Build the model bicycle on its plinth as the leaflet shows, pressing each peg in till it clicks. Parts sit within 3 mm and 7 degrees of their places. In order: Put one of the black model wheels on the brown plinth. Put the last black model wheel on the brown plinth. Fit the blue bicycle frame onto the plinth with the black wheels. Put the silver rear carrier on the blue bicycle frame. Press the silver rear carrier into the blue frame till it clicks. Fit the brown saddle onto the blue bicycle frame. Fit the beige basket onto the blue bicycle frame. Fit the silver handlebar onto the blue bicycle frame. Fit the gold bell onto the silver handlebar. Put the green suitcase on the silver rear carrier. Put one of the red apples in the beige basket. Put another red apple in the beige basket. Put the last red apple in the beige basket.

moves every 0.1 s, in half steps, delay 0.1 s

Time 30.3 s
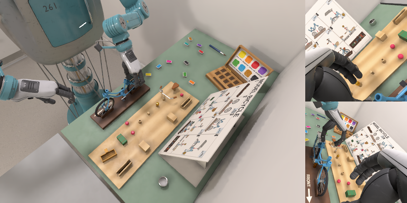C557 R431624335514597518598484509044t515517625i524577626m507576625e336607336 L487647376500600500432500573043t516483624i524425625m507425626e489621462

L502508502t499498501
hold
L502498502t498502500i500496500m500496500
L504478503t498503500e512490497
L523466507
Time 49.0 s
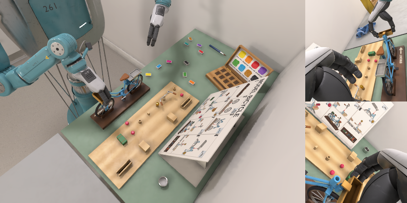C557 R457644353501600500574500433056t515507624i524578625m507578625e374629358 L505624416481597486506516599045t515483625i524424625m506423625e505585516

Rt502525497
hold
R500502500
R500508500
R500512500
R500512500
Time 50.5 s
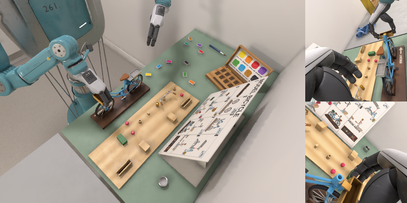C557 R457646353500600500574500433056t515506624i524578625m507578625e373629359 L505624416481597486506516599045t515483625i524424625m506423625e505585516

R500500500t501500500i500500501m500499500 L516534466500512496500
Rt500499500i500501500m500501500 L524550449499520494500
Rt500499500i500501500m500502500 L529558438501528490500t500499500
Rt500499500i500502499m500502500 L528558436501532488500t500496499i500502500m500502500
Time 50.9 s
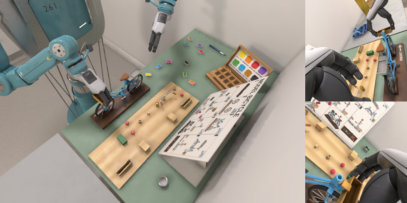C557 R457646353500600500574500433059t515504624i524579626m507579625e373629358 L508631409482598487515516598034t515477625i524428625m506428625e506594508

R500496500t500498500i500503500m500503500 L527554438501534488500t500498500
R500476500t500493500i500511500m500511500 L525554442501534488500t500496499
R498456498500498500500t500494500 L525554442501534488500t501491498i500504499m500504499
R485452490502486498500t500498500 L527554440501534488500t500499500i500501500m500501500
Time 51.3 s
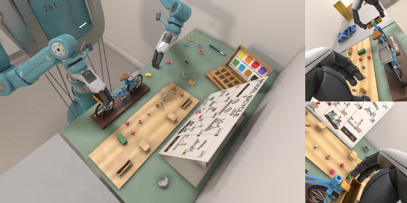C557 R457644353500600500574500433067t515502624i524584626m507584625e374629358 L514643396487599491540513591030t515475624i524430625m506430625e508603488

R471456479503474496500t500503500 L527558438499532488500t500496499i500503499m500503499
R465466474505468493500t500504500 L527562438499530488500t499505502i500499501m500499501
R465474476507464491500 L527564442501526490500t500504501
R467480476507462489500 L523554455501514492500
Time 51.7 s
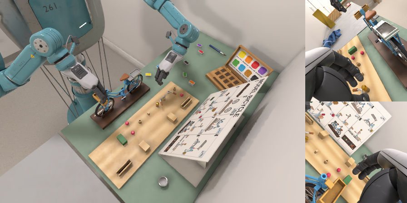C557 R452635349503600502584498445075t515501624i524591626m507591625e369626352 L520655384493600493561510578023t515471623i524432625m506432624e508604465

R467482476505462491500 L514542470500504496500t500502500
R467484478505464491500 L508522487500500498500
R467486478507464491500
R465486476507462491500
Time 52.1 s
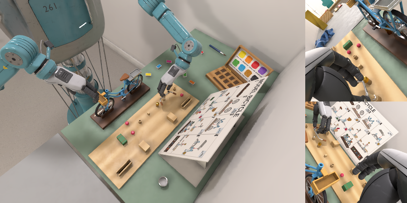C557 R445631344509599508595494470074t515502624i524591626m507591625e355621345 L523664377495600494567508574029t515475624i524431626m506431625e505602450

R463486474507462491500
R462484472505464491500
R460482471505468491500
R462480472505476493500
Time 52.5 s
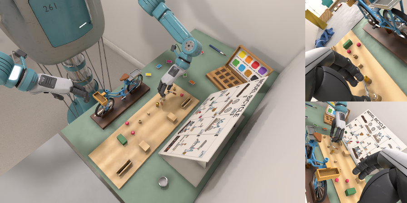C557 R437628339512598515599488497074t515502624i524591626m507591625e343613339 L524664377496600494567507574029t515475624i524431626m506431625e505602451

R469482478503484496500
R480490486
hold
hold
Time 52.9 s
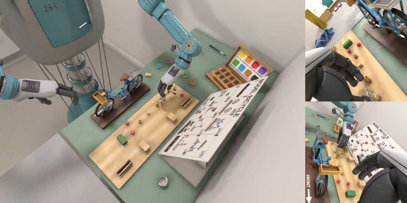C557 R431624335514597518598484509074t515502624i524591626m507591625e337608337 L524664377496600494567507574029t515475624i524431626m506431625e505602451

hold
hold
L494484515500496502500
L486466534500488504500
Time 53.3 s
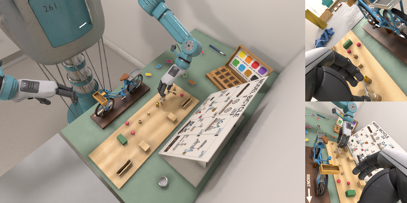C557 R431624334514597519598485509074t515502624i524591626m507591625e337608337 L523664377495600494566507574029t515475624i524431626m506431625e505602451

L478452551499478506500
L473442560499472508500
L471438562499468512500
L473442558499468512500
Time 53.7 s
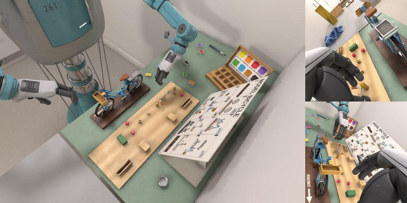C557 R431624335514597519598484509074t515502624i524591626m507591625e337608337 L519653388493599493553510584029t515475624i524431626m506431625e507605470

L475444556499466512500e502482597
L475444556499466512500
L473442558500466514500
L473440560500468514500
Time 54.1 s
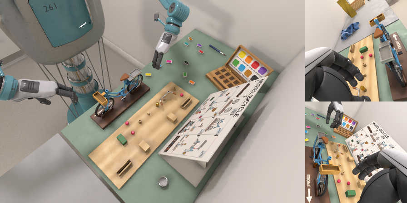C557 R431624334514597519598485509074t515502624i524591626m507591625e337608337 L513641400487599490529514595029t515475624i524431626m506431625e507602492

L473438562499470512500
L473440562499474510500
L476452549501484506500
L482466534
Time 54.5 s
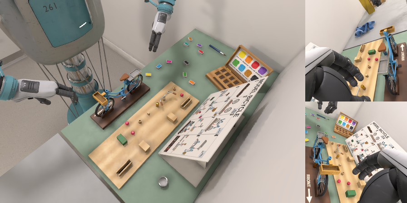C557 R431624335514597519598484509074t515502624i524591626m507591625e337608337 L507628413482597486507516599029t515475624i524431626m506431625e506591511

L492482517
L499494504
hold
hold
L504514483t500502500i500498500m500498500
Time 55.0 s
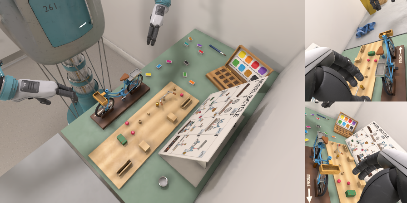C557 R431624334514597519598485509074t515502624i524591626m507591625e337608337 L505624416482597486506515599029t515475624i524431626m506431625e505585516

L508532465500504498500t500504500i500497500m500497500
L511548444501508494500
L514556432503510492500t500502500
L513560426503512490500
